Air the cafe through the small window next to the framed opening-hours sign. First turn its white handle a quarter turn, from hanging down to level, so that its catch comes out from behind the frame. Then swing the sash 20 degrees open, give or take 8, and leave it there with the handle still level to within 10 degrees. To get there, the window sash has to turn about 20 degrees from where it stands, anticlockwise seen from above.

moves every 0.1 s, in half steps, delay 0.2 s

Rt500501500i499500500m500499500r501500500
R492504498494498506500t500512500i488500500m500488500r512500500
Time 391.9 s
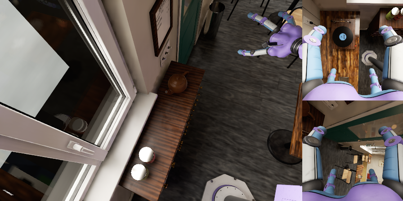C565 R609670402470550581573457553195t500390679i609500679m500609679r391500679 L513663099459590516467470589195t500610679i610500679m500390679r390500679

R477512496485494515500
R457520492472488526500t500510499i489500499m500489499r511500499
R438526488460484535500t500506499i490500499m500490499r510500499
R426528484453482543500t500505500i489500500m500489500r511500500
R420528483451482543500t500505500i488500500m500488500r512500500
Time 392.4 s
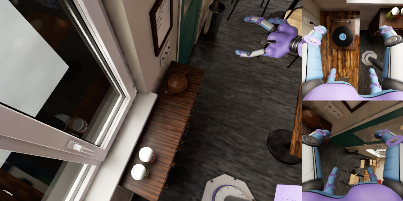C565 R599674400455558568574481564169t500405679i593500679m500593679r407500679 L513663099459590516467469589195t500610679i610500679m500390679r390500679

R417526484451482543500t500507500i487500500m500487500r513500500
R417522481451482543500t500508500i488500500m500488500r512500500
R415520480448482544500t500509500i488500500m500488500r512500500
R414520482448484544500t500509500i488500500m500488500r512500500
R415520480449486542500t500509500i488500500m500488500r512500500
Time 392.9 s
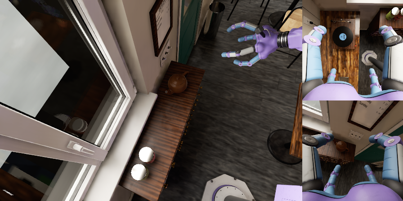C565 R577681394425558532560540569139t500416679i575500679m500575679r425500679 L513663099460590516467470589195t500610679i610500679m500390679r390500679

R418520479449486542500t500510500i488500500m500488500r512500500
R420520478448488544500t500510500i488500500m500488500r512500500
R422522475446488543500t500511500i495500500m500495500r505500500
R430522474451490539500t500512500i495500500m500495500r505500500
R440518476455492535500t500512500i497500500m500497500r503500500
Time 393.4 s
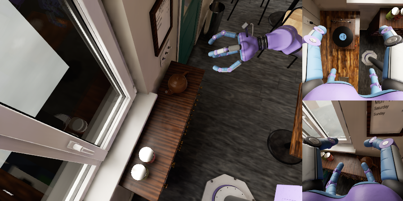C565 R555685386405532500529586543106t500432679i558500679m500558679r442500679 L513663099460590516467470590195t500610679i610500679m500390679r390500679

R447516475459494532500t500504500i492500499m500492499r508500499
R454518476460496530500t500503500i499500500m500499500r501500500
R456518473461496529500t500509498i488500497m500488497r512500497
R458518472459496528500t500520495i476500492m500476492r524500492
R462518470458498527500t500501501i503500501m500503501r497500501
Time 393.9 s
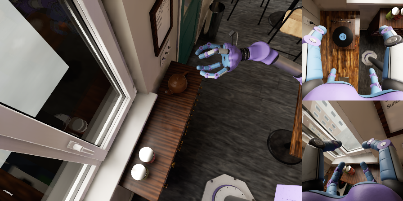C565 R541689379401502488501600507087t500444678i551500678m500552678r449500678 L513663099460590516467470590195t500610679i610500679m500390679r390500679

R466520467457500528500
R466524463452500528500
R464526457446502527500
R466524451444502526500t500499500
R469518448445500524500i501500500m500501500
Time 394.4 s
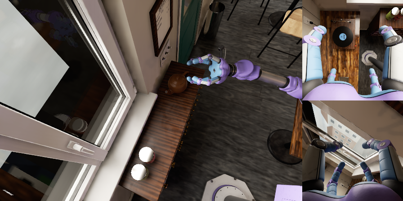C565 R531693370404473494477590464088t500446679i554500679m500554679r446500679 L513663099460590516467470590195t500610679i610500679m500390679r390500679

R472514452450500520500r499500500
R477510460459500516500
R479508463466498511500
R480508466467498509500
R474508465464496507500
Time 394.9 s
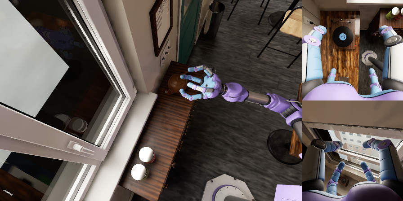C565 R524697359410457509463563431090t500445679i554500679m500554679r445500679 L513663099460590516467470590195t500610679i610500679m500390679r390500679

R466504458459494507500
R461504451458492506500
R455504450457492503500
R449502448459488500500
R444500448462486499500
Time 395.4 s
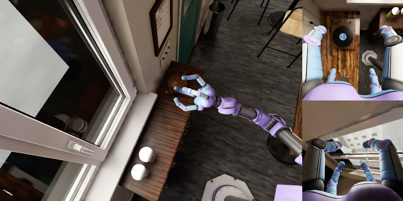C565 R515698348412458520465531411090t500445679i555500679m500555679r445500679 L513663099460590516467470590195t500610679i610500679m500390679r390500679

R439500445463486497500
R430500440461484496500
R421498436462480495500
R417496431463478493500
R415498427464478491500
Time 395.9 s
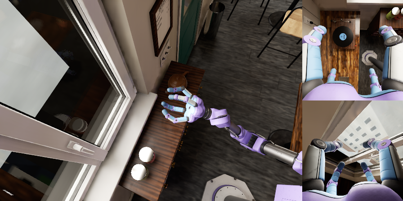C565 R497698333408467520480497402090t500445679i555500679m500555679r445500679 L513663099460590516467470590195t500610679i610500679m500390679r390500679

R411498425466478488500
R414498424467476489500
R417498424468476487500
R417500424468478487500
R418498422471480486500
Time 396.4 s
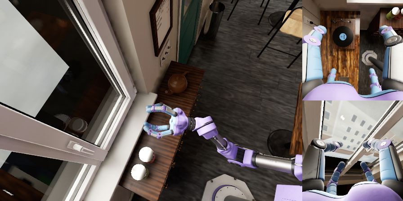C565 R474698312402481508499467406090t500445679i555500679m500555679r445500679 L513663099460590516467470590195t500610679i610500679m500390679r390500679

R420500421473480487500
R423500420471480486500
R424502419472480484500
R425500417472480484500
R435502424476482486500
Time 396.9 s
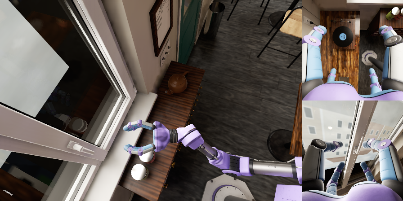C565 R452698289400493493510442419090t500445679i555500679m500555679r445500679 L513663099460590516467470590195t500610679i610500679m500390679r390500679

R450502442482488488500
R468504464487492490500
R485502485
hold
hold
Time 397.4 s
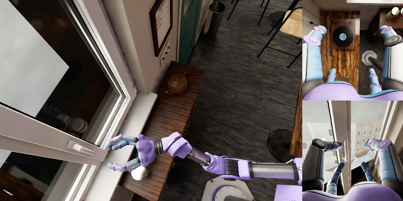C565 R441699274401500483512430430090t500445679i555500679m500555679r445500679 L513663099459590516467470590195t500610679i610500679m500390679r390500679

hold
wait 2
R501500503
hold
R499500502
hold
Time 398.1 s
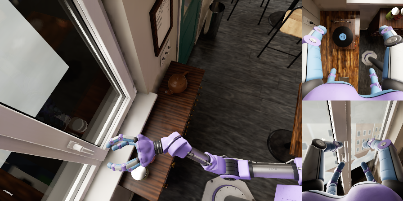C565 R441699275401501483512430430090t500445679i555500679m500555679r445500679 L513663099459590516467469589195t500610679i610500679m500390679r390500679

hold
R489498503500504500500t500505500i495500500m500495500r505500500
R476494505500506500500t500513500i488500500m500488500r512500500
R461492508499510502500t500513500i488500500m500488500r512500500
R448490510499514502500t500513500i488500500m500488500r513500500
R442490509500516500500t500513500i487500500m500487500r513500500
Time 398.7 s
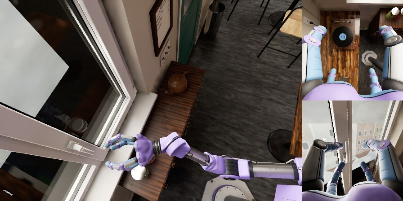C565 R437698276401500486510430429073t500454679i547500679m500547679r452500679 L513663099459590516467469589195t500610679i610500679m500390679r390500679

R443490507502518501500t500513500i487500500m500487500r513500500
R449494506501518503500t500513500i487500500m500487500r513500500
R454496504499516502500t500513499i487500499m500487499r513500499
R464498503499512502500i487500499m500487499r513500499
R474498501501510503500t500506499i494500499m500494499r506500499
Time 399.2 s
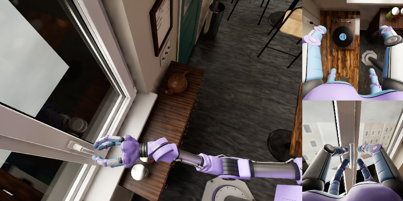C565 R422696278400499500501430429034t500475679i529500680m500529679r471500680 L513663099459590516467470590195t500610679i610500679m500390679r390500679

R478500502501508503500t500503500i498500500m500498500r505500500
R477500503501508503500t500505497i492498496m498492496r507500496
R476502505i489497495m496491496r507501496
R481502505500504500500t500507496i488495494m495489495r507502496
R485502506501504498500i489494494m495489494r506504497
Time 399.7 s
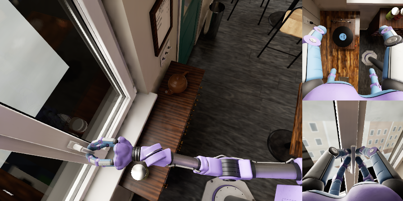C565 R416695279400497507497430428021t500481679i522503679m503522679r482498678 L513663099459590516467470589195t500610679i610500679m500390679r390500679

R493500505t500506497i490494495m496490494r506504497
R497498505m497491495r505502497
R501500507t500504498i492497496r505500497
Rt500504497i491498495m498492496r506500497
R503500506t500504498i490498495m498491496
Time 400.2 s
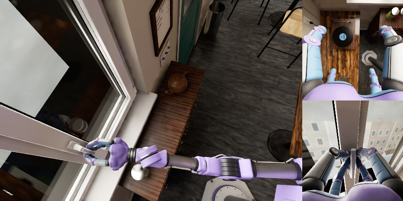C565 R413695279400498509495430428008t500487675i515500676m501515675r487501675 L513663099460590516467469589195t500610679i610500679m500390679r390500679

Rt500505497i490498494m498490495r506500497
Ri489498493m498490494r507500496
R505498507503500499500t500504498i491498495m498492495r505500497
R507498513506500497500t500501500i497499499m499497499r502500500
R512496520511502492500t500500501i500500501m500500501r501500500
R516494532518504489500t500501500i499499500m500499500r501500500
R518490542524504486500t500500499
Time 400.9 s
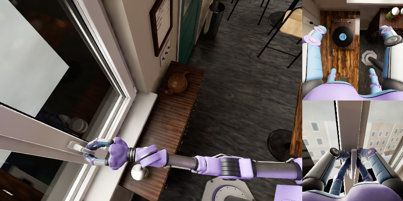C565 R413695280400500509493434426008t500488675i517503677m503516677r489501675 L513663099459590516467469589195t500610679i610500679m500390679r390500679

R520486550535504483500i493496496
R523480554546504480500i489491495m495492496 L503498504
R523474554553504479500t500501500i486489494m495490495
R522468551555504480500i484487492m494488494
R521462548556504481500i482486491m493487493
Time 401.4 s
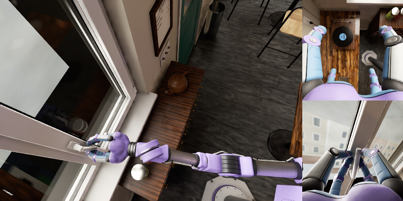C565 R416693288402512514483464408014t500488675i524510680m507521679r489501675 L513663099460590516467469589195t500610679i610500679m500390679r390500679

R520456546556504481500i481486490m492486492
R519450540556504481500i481486490m492485492
R519446536556502481500i481488489m491485492 L501500503
R517442530557502484500i482488489
R516438525557502484500i483488490m492487493
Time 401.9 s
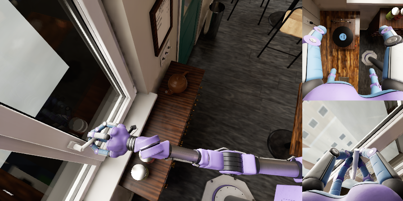C565 R419686296405520524479516404008t500488675i517504677m503516676r489501675 L512663099460590516467469589195t500610679i610500679m500390679r390500679

R514436517553500484500i484488490m494487492
R512436511547500485500i484488491
R512442507541500488500r501500499
R511446501534500492500i485489491
R510454499526498494500m496490494
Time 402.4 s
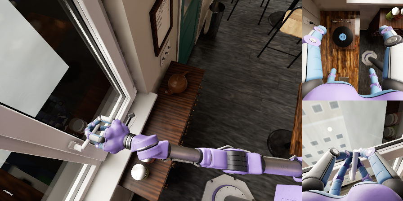C565 R420677300408521534484558420004t500488675i513501675m499512674r488500675 L512663099460590516467470590195t500610679i610500679m500390679r390500679

R508462498519498495500m497491495
R515472494511496497500
R526480490503494499500 L503498499
R541486488500488500500i486491492m497491495
R552486485501484498500m497491496
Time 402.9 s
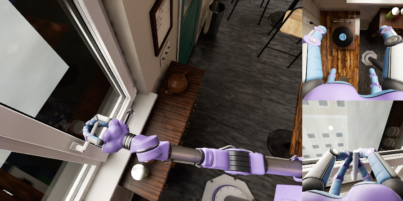C565 R423672299408519534488569429005t500488676i513499675m500512674r488500675 L512663099460590516467470589195t500610679i610500679m500390679r390500679

R565488486501482498500i486492492m497492496
R574488486500478500500
R577490490500476500500i486493492
R570494493501478498500i487494492m497493496
R559496496499480497500
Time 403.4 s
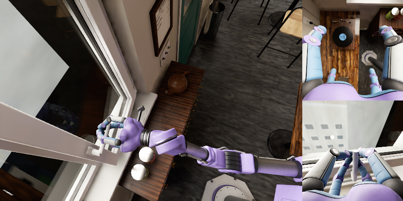C565 R439673296403519517501570428004t500487676i513498675m501511675r488500675 L512663099460590516467469589195t500610679i610500679m500390679r390500679

R547498499499482497500m497494496
R535500499499486497500i487495492
R523502499501490498500i488496493m498495497
R512502500
R504500500i489497493m498496498
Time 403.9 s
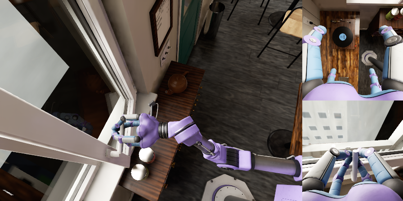C565 R450673295402519504511570429004t500487676i512498675m500510674r487500675 L513663099459590516467469589195t500610679i610500679m500390679r390500679

R501500498499500497500i490497494m499497498
Ri490498494
Rt500496499i497499495m499504499r496501499
R500504500498500499500t500482501i515499499m499522502r481500502 L501500498
R500508500496498500500t500468503i532499500m499535503r469500503
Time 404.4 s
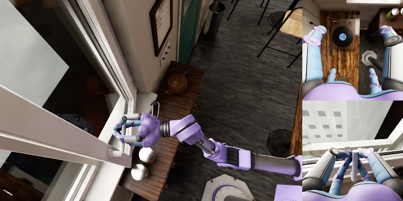C565 R451673295402519503512570429006t500486676i512498674m500511674r487500675 L513663099459590516467470589195t500610679i610500679m500390679r390500679

R501512503496498500500t500473503i537500503m501530505r472500504
R499510502496500500500i523502505
R502506501i509503504r492500501
R507502499t500498500
R515500502i500501501m500501500
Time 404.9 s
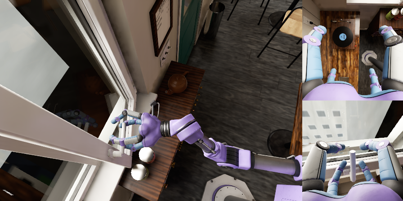C565 R451675295402519502512567427072t500454679i547499677m500546679r455500679 L513663099459590516467469589195t500610679i610500679m500390679r390500679

R525496500m500501500
R547490499
R564488499
R580484501
R587484500
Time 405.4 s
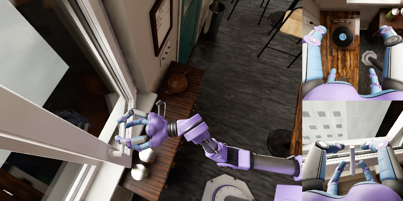C565 R461673295402519502511567427074t500453679i547500678m500547679r453500679 L513663099459590516467469589195t500610679i610500679m500390679r390500679

R583482498
R572486499
R550490501
R532494500
hold
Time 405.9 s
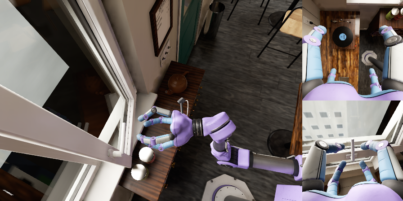C565 R481669294402519502511567427074t500453679i547500678m500547679r453500679 L513663099459590516467469589195t500610679i610500679m500390679r390500679

R504498500
hold
hold
hold
hold
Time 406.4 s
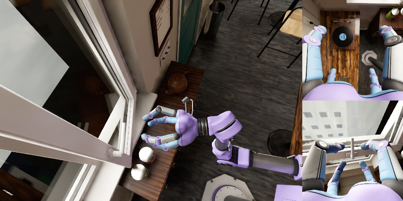C565 R483669294402519502512567427074t500453679i547500678m500547679r453500679 L513663099459590516467469589195t500610679i610500679m500390679r390500679

hold
R499498497
hold
hold
hold
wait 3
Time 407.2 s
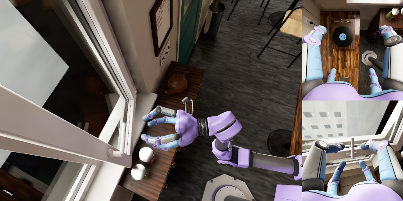C565 R482668294402519502512567427074t500453679i547500678m500547679r453500679 L513663099459590516467470589195t500610679i610500679m500390679r390500679

hold
hold
hold
hold
hold
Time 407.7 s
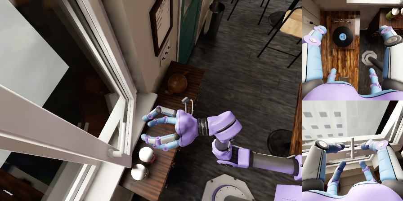C565 R482668294402519502512567427074t500453679i547500678m500547679r453500679 L513663099459590516467469589195t500610679i610500679m500390679r390500679

done
